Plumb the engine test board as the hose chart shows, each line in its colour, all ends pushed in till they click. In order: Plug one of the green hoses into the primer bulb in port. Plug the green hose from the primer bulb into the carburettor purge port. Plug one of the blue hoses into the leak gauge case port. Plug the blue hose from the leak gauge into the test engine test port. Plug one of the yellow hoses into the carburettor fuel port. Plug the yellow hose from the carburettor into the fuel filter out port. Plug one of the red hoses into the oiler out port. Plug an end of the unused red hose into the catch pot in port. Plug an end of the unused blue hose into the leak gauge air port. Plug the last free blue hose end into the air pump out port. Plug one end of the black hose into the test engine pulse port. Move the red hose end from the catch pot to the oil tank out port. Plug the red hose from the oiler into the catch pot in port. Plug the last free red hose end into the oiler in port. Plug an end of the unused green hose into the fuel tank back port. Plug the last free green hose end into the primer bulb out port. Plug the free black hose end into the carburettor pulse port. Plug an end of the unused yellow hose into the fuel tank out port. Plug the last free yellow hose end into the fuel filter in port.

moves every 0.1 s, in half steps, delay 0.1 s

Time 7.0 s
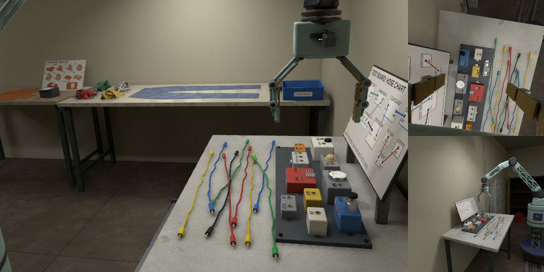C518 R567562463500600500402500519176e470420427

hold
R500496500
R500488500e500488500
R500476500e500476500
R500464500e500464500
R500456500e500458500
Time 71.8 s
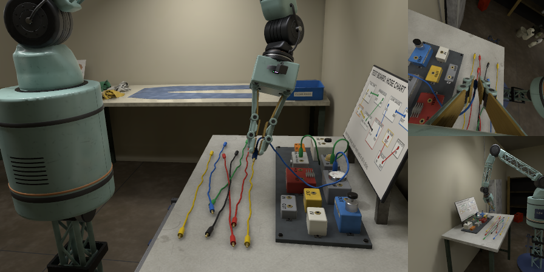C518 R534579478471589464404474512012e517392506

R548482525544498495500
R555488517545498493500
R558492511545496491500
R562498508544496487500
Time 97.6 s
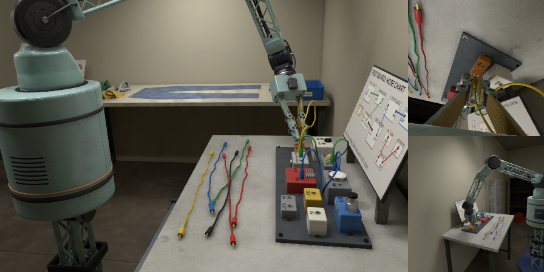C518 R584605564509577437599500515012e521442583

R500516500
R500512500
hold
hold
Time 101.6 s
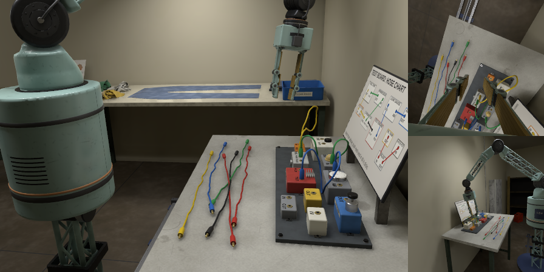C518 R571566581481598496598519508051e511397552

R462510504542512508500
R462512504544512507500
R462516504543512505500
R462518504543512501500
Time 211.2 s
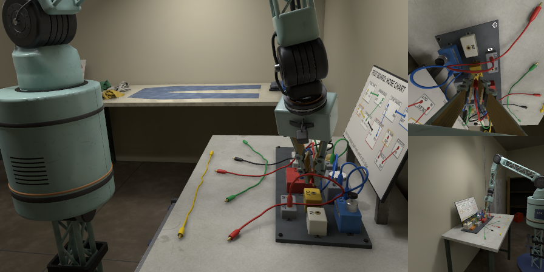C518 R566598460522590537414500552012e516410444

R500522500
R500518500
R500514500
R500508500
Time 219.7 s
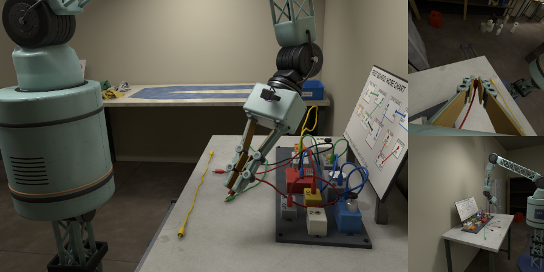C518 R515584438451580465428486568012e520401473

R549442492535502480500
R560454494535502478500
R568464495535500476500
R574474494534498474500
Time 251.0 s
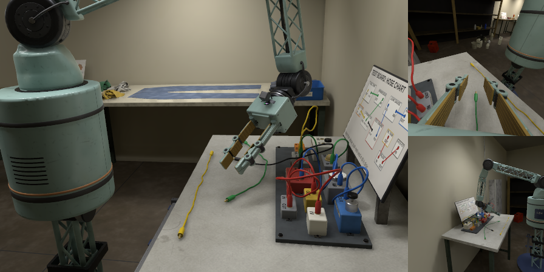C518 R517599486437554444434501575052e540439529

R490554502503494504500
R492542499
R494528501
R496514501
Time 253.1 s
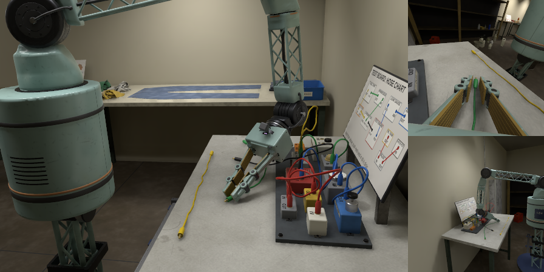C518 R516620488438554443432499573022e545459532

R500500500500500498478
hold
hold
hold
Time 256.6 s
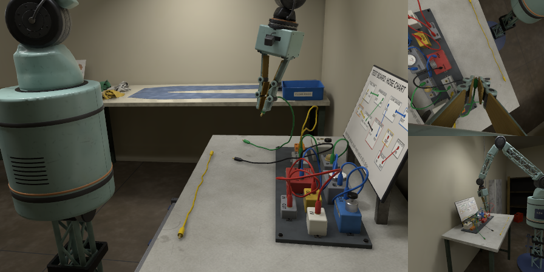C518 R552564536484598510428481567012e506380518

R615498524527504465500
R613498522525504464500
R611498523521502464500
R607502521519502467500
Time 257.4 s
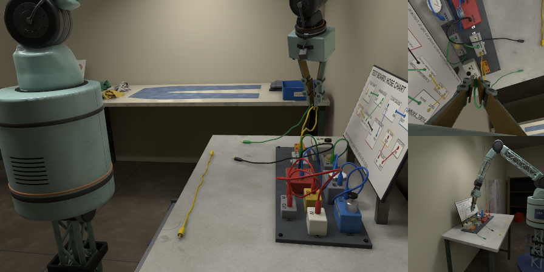C518 R593567544521591534425493565012e515390511

R533552507509502480500
R519558503507504483500
R512560500508502485500
R506564499504502489500
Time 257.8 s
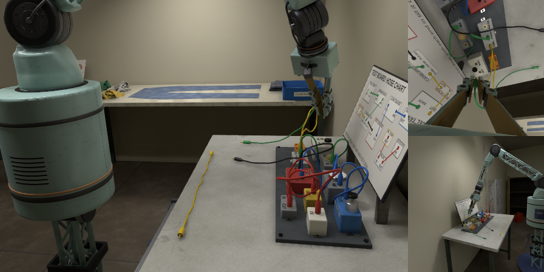C518 R599578546532586539425498566012e522400510

R502566498503502493500
R500562500
R500552500
R500540500
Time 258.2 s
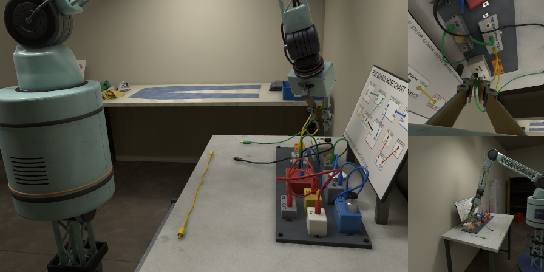C518 R600590546536584541425500566012e529410510

R500534500
R500528500
R500524500
R500520500
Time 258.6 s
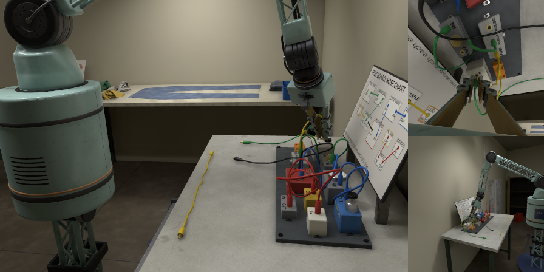C518 R600597546535584540425500566012e532415510

R500516500
R502512500
hold
hold
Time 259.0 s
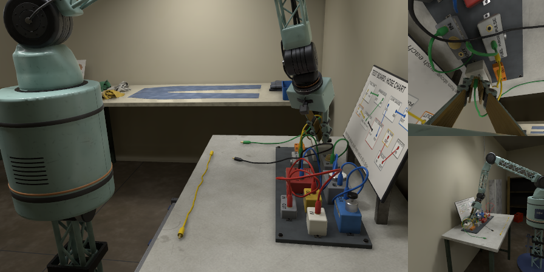C518 R600600546536584541425500566012e533417510

hold
R500512500
R500520500
R502522500
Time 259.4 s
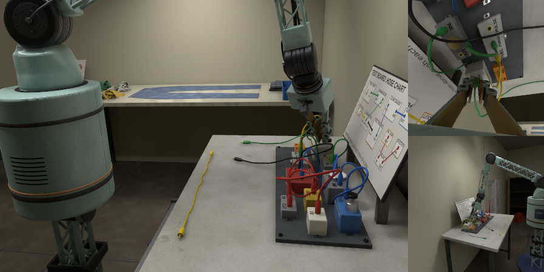C518 R600600546536584541425500566012e533417510

hold
hold
hold
hold
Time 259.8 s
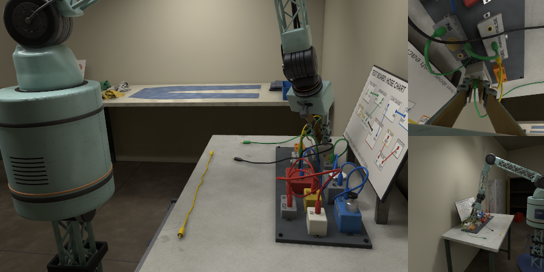C518 R600601546536584541425500566012e534418509

R500504500
R500500500498500500510
hold
hold
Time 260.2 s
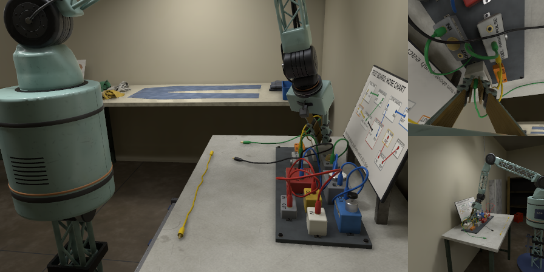C518 R600601546536584541425500566021e533418510

hold
R500498498
R497492494
R492482491
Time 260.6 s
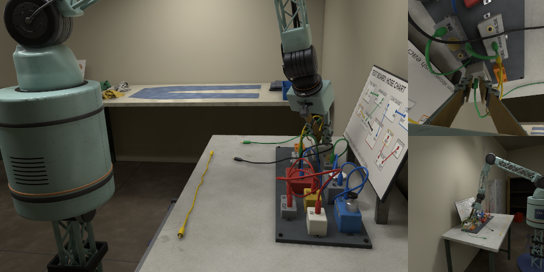C518 R600601545536584541425500566022e533417509

R485466484
R478448477
R471428468
R466412467500500502500
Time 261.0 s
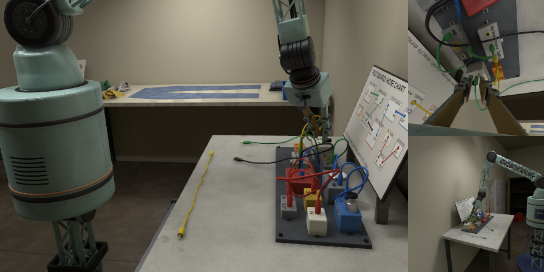C518 R595591541537584540425501566022e528408506

R467404473501500506500
R471404484502502510500
R478422501502504514500
R482442515503506518508
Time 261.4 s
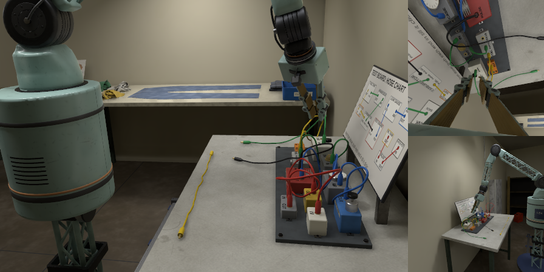C518 R590572537534585540427497568023e516391503

R482462527501506522500
R479474534502508524515
R472484541502508524500
R471492545502508526509
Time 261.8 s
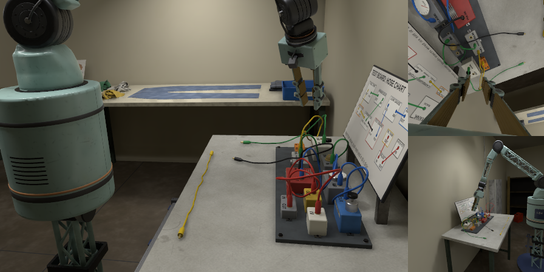C518 R585565544524589540433485572039e511385508

R467498548502506528500
R465502550503508530505
R464506552501508532500
R462508557500508536500
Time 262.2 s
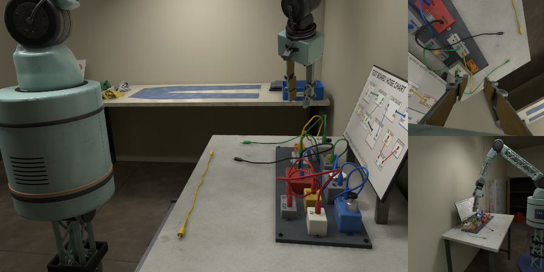C518 R578565554508591540441472576052e512386515

R460510557500508538500
R460512557498508539500
R462510557498508539500
R463510559496508541500
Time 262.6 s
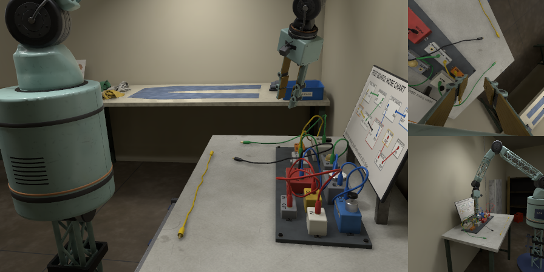C518 R570567566486591538456460580052e516393523

R464512556494508541500
R464510556492508540500
R464510554492506540500
R464512554492506540500
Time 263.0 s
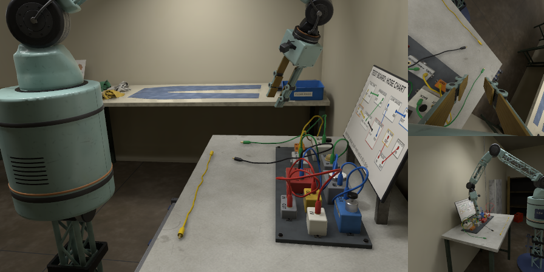C518 R563569577463587533472455585052e522403533

R466514554492506540500
R464512556490508538500
R464514554488508538500
R464516556486506537500
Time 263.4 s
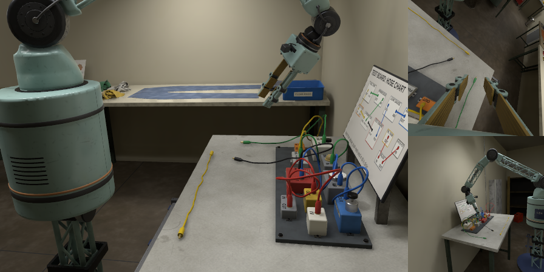C518 R556571587443577528488459590052e528418542

R464522554486506537500
R466528554486508537500
R469538547484508537500
R473548545481508535500
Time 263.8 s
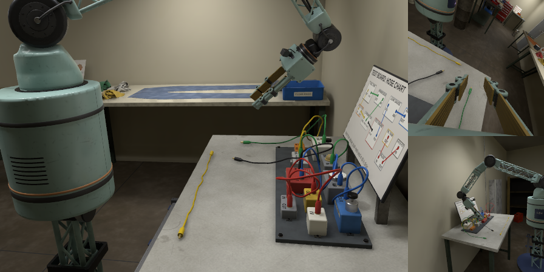C518 R549576598427565521501470595052e533437553

R474556539481508535500
R479562532479508534500
R484570525479508532500
R487574520480508529500
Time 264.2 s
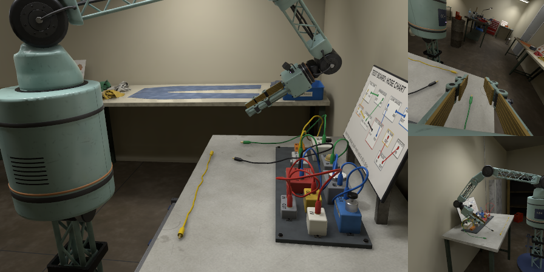C518 R545588604415550514510489599052e538464561

R490574516483506523500
R492574513489506518500
R490566514
R491560509501504504500
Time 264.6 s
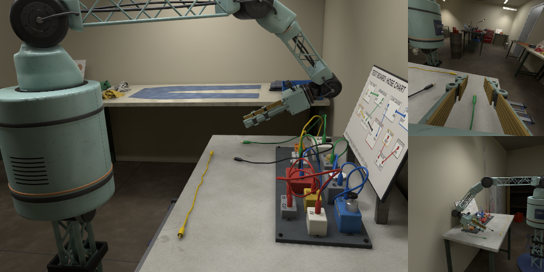C518 R543603607409540512513500599052e540489564

R495544509
R497530507
R499514504
hold
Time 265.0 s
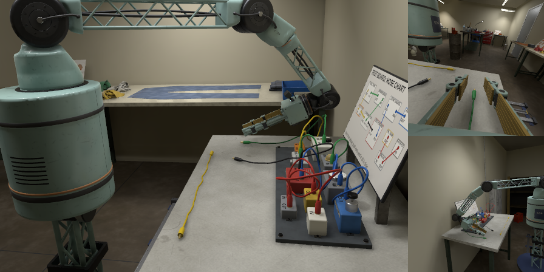C518 R542609608409539513514500599052e540496565

R500502500
hold
hold
hold
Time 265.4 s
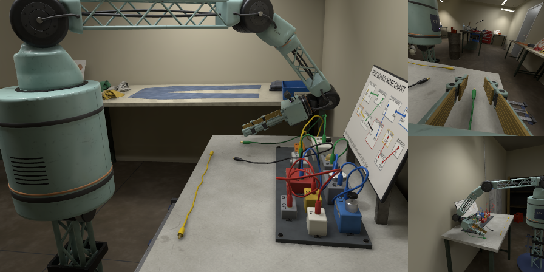C518 R542610608409540513514500599052e540495564

R502506500500500500470
R502516500
R504530499
R506538499500498498500
R506536499
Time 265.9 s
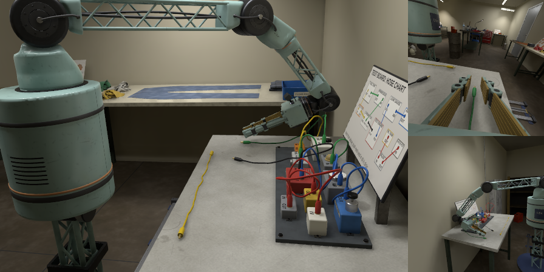C518 R543614608409540513514500599022e539501564

R502528500
R500522500
R500516500500502500500
R500510500
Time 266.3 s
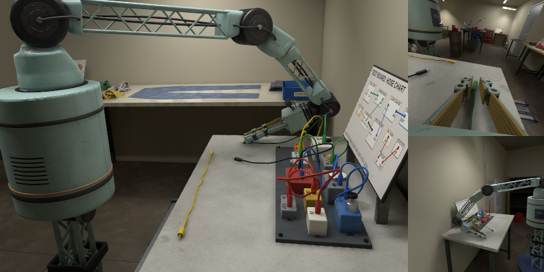C518 R544619608409540512513500599022e539507564

hold
hold
R500500500500500500478
R500500500
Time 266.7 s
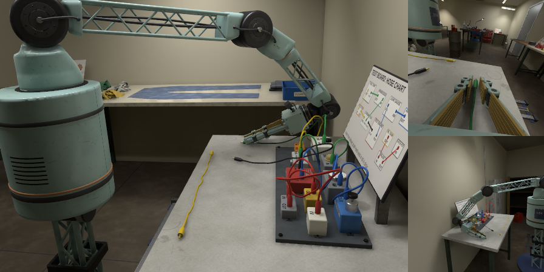C518 R544620608409540513514500599022e539507564

hold
hold
hold
hold
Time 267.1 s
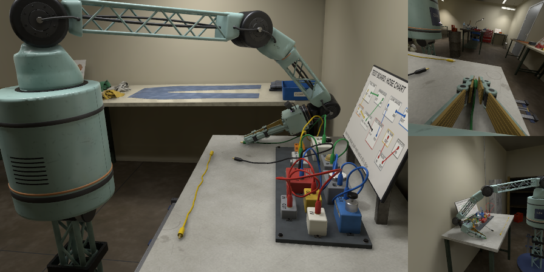C518 R544620608409540513514500599012e539507564

R500490500
R500478500
R500458500497500496500
R499440496497502494500
R500428490494502489500
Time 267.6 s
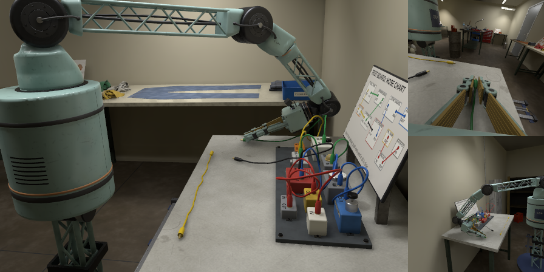C518 R544614608410541513515500599012e540497564

R499426484492504485500
R500426478489506482500
R501428467489506480500
R501430457486506478500
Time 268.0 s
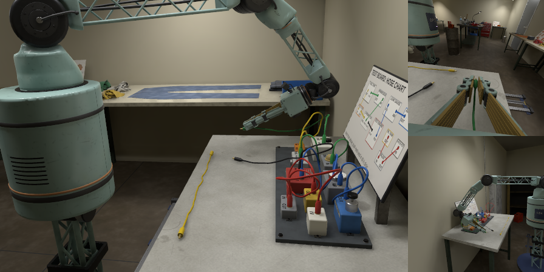C518 R543600604415551515520504598012e539468561

R500434449486506476500
R500436439484508476500
R501438429484508474500
R502438423481508473500
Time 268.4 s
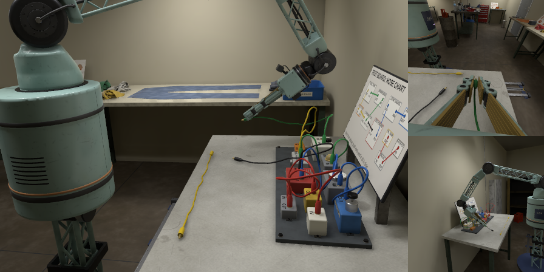C518 R543587593425565516528509596012e534438553

R501438419481508471500
R503436415479510471500
R508436408479510469500
R521438403477510467500
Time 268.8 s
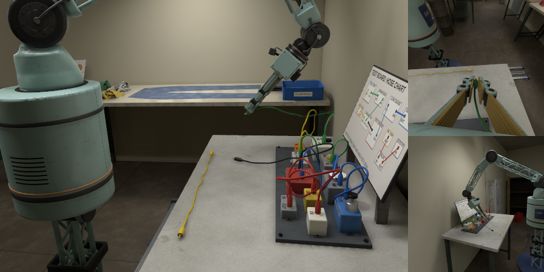C518 R543575576441580514539512591012e523409543

R538446407477510467500
R557460416477512467500
R577476423477512467500
R588486431476512465500
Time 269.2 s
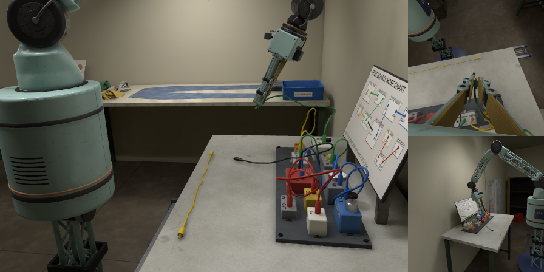C518 R551565558462592507550514585012e513392534

R595492438476512465500
R596494440476512463500
R598496442476514461500
R598498444478514461500
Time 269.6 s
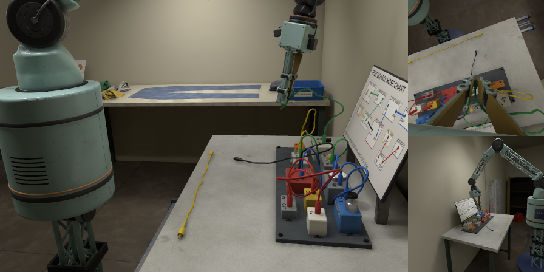C518 R570564545483598496561514578012e511389531

R598500444478514461500
R592514445478512461500
R583534450478512463500
R565554463478512465500
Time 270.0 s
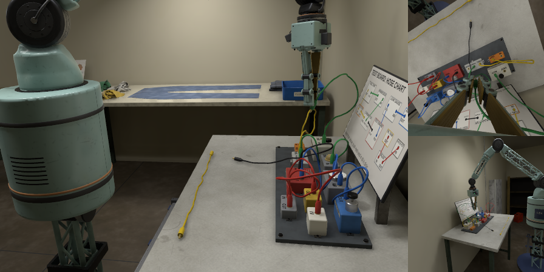C518 R589565533505599484571508570012e513391531

R541564477481510471500
R521566493486506474500
R510564500488506478500
R504566501491506481500
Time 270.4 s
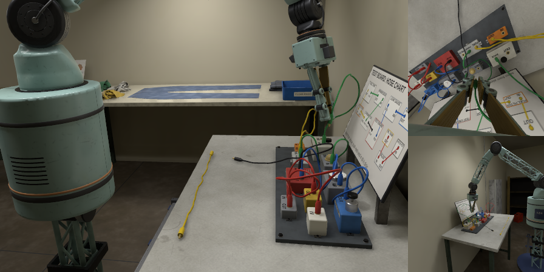C518 R597578529520594473576502564012e519400537

R500568502494504487500
R500564502495502493500
R500556500497500496500
R500548500
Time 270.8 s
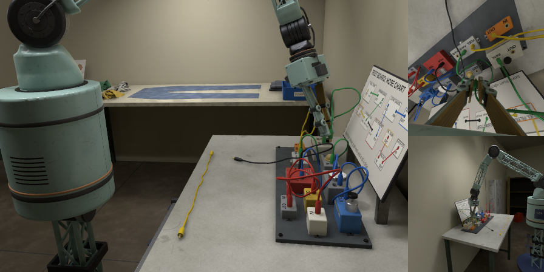C518 R597591529526591468578500562012e524410542

R500538500
R500532500
R498526500
R500522500
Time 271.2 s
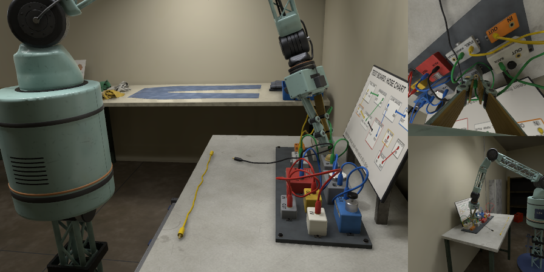C518 R597599529526591468578500562012e527416543

R500516502
R500514500
hold
hold
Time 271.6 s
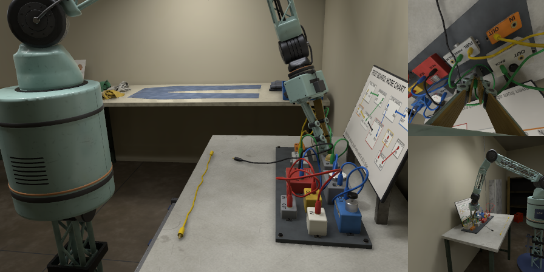C518 R597602529527591468578499562012e528417543

hold
R500504500
hold
R500512500
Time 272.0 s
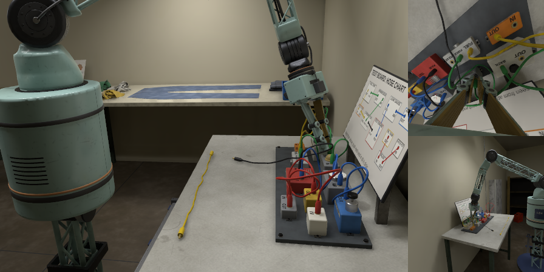C518 R597602529527591468578499562012e528418543

R500520500
R500522500
hold
hold
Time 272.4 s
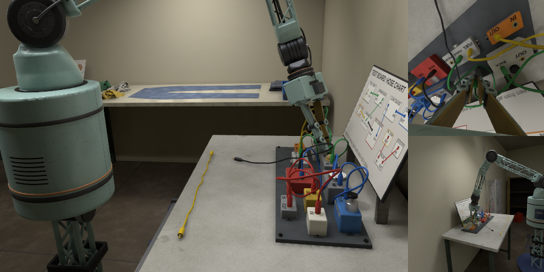C518 R597604529527591467578499562012e528419544

hold
R500504498
R500500498502500502511
hold
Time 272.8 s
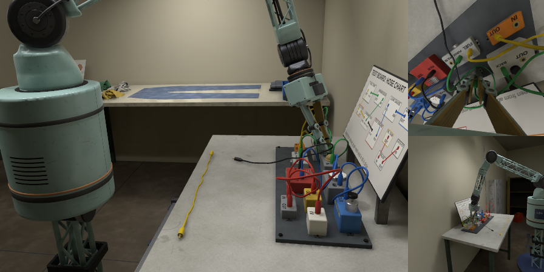C518 R597604529527591468578499562012e528419543

R500500500
hold
R500498500
R498490502
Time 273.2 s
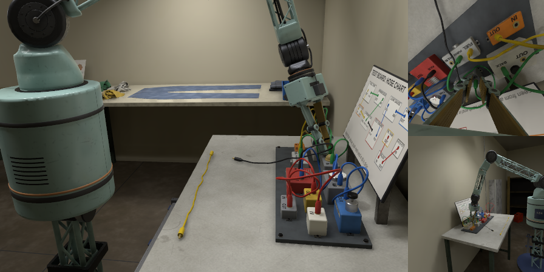C518 R597604529526591468578499562023e528419543

R495482507
R490464514
R485450519
R479428524
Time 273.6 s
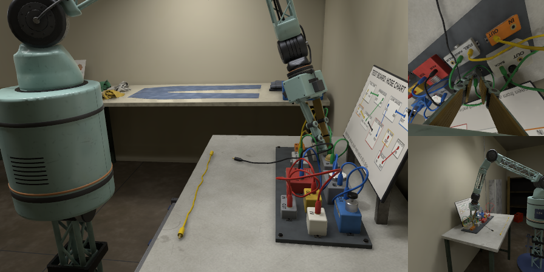C518 R596599531527591468578499562023e525413544

R476412528
R474402526503500504500
R473402521505500507500
R478416512508500513500
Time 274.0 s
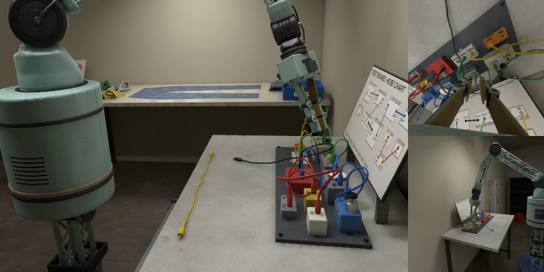C518 R591580537527591470578498563023e514397544

R481436507513498516507
R477456508517498520500
R463470512520498523516
R450484518522496525500
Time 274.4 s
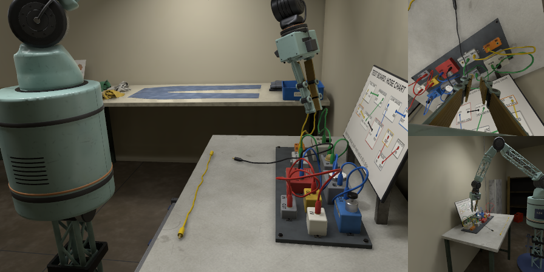C518 R586568538518596478577500564034e508387538

R445500521524496524511
R438514520526496526500
R434522521527496530504
R433528523529494532500
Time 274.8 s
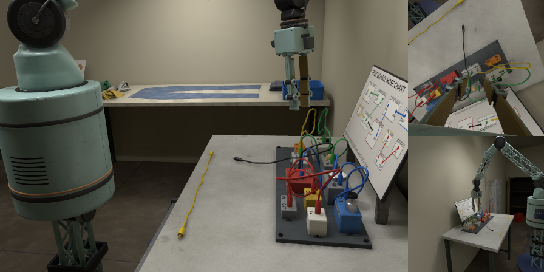C518 R574568543503600493575502567052e508386532

R435528525531494531500
R433528525533494531500
R433530525533496531500
R433532525531496531500
